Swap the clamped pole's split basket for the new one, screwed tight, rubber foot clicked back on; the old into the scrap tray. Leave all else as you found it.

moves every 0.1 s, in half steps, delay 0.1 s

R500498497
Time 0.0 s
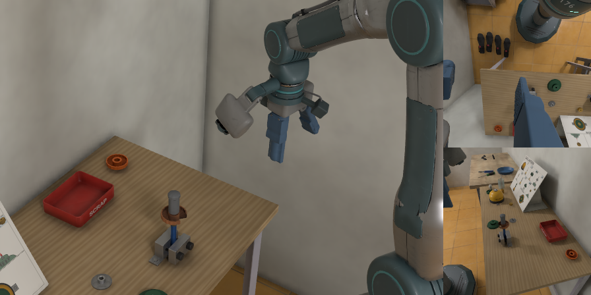C537 R542716531501600500430501428090e579603458

B505499500
B516496500
B532493500
B545490500
B553488500
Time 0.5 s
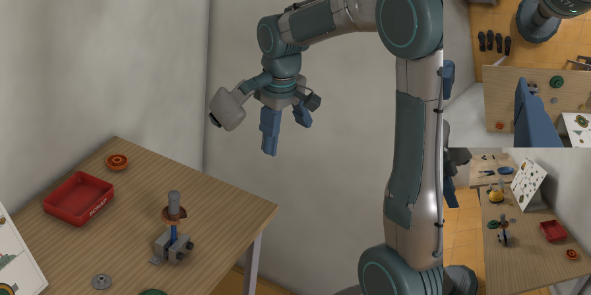C537 R538716538501600501430501428090e575603464

B554487500
B549489500
B539491500
B524495500
hold
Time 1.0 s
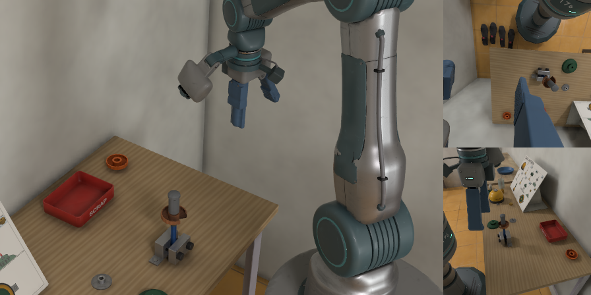C537 R524717560501600500430501428090e561603485

hold
hold
hold
hold
hold
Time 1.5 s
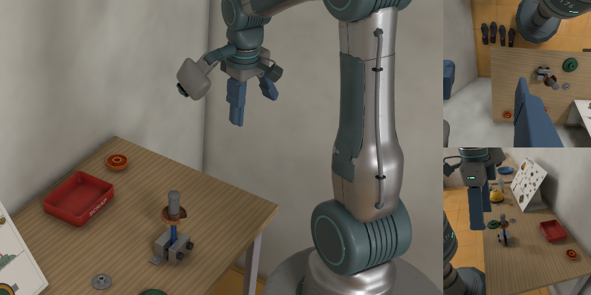C537 R523717560501600500430501428090e560603487

hold
hold
R499500496499502501500
R493508490496512504500
R486518480491526508500
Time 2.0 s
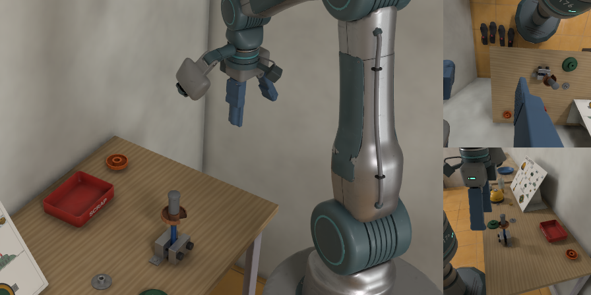C537 R523717560500600499429500429090e560603487

R478528468485542513500
R468534461479558519500
R459538457474572521500
R457540456468582521500
R453538460461592520500
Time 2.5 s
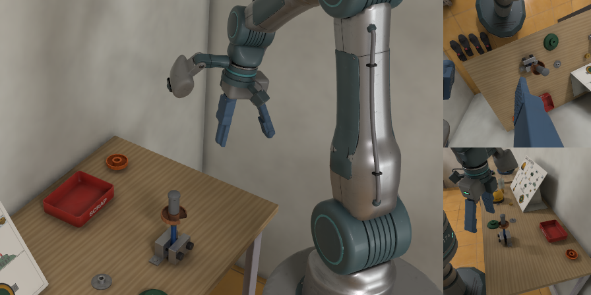C537 R515726551482597486406479473090e558604491

R453534467458602518500
R456532476455606516500
R462530484452606514500
R470528493452602511500
R478526502453596509500
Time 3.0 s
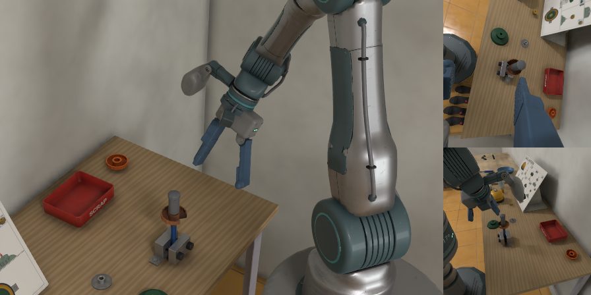C537 R503735545452585481430475567090e557607500

R486524507458586506500
R495522509463572503500
R499516508469558503500
R500512506477542502500
R502506502488526500500
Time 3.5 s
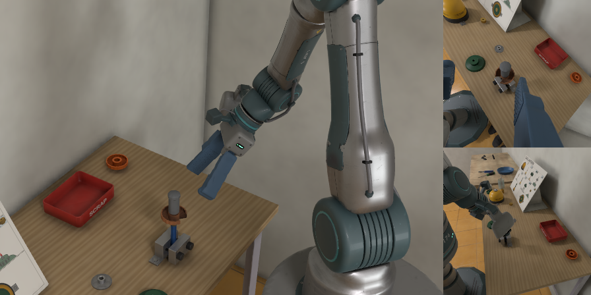C537 R501741547438578490490504599090e557610506

R500502498496510500500
R500498496
hold
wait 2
R500496498
R500494496
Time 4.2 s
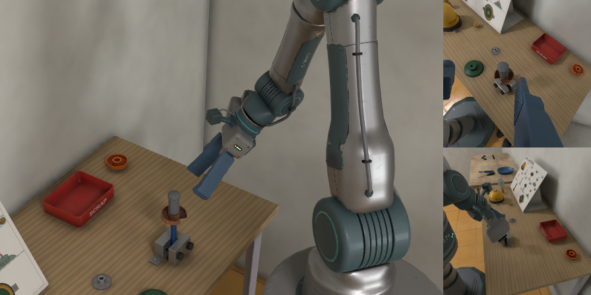C537 R501742547437577492497508600090e557610507

hold
hold
hold
R492508490
R480518482500498500474
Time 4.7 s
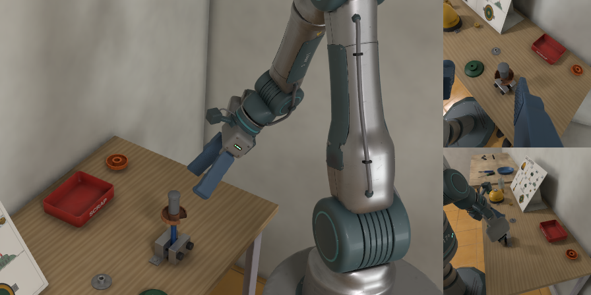C537 R501742547437577492497508600090e556610507

R464534476
R454546471500498500460
R456548475500498500477
R464542481
R478526488
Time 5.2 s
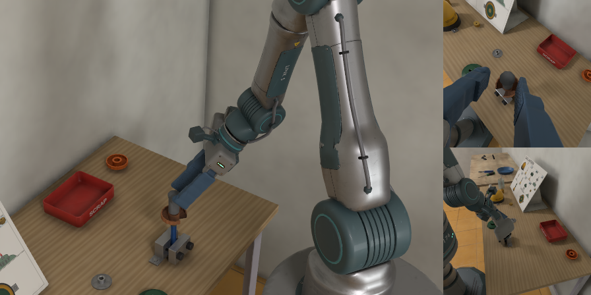C537 R492751542437577491495508600046e548615513

R488514490500500500460
R498504494500500500460
R500500494500500500468
hold
R500498496500500500500
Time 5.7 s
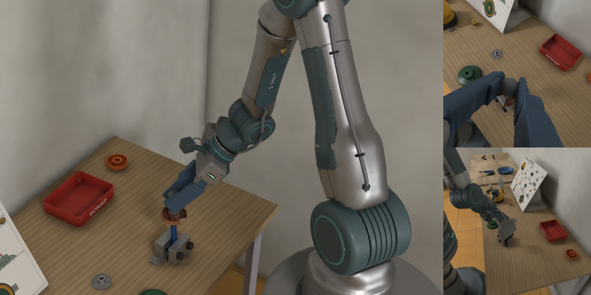C537 R488755540437577491496508600022e545617515

hold
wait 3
R500494496
R500488496
R500474496
R502458498
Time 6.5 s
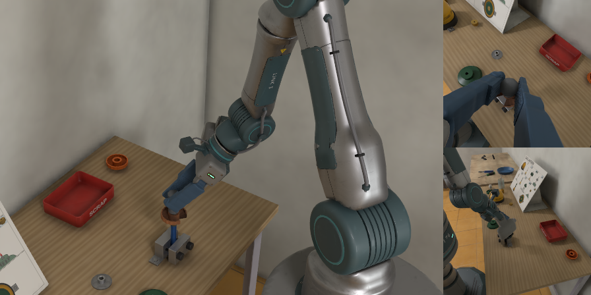C537 R488754540437577491496508600022e545617515

R500448500
R500442500
R500452498
R500466498
R500482498
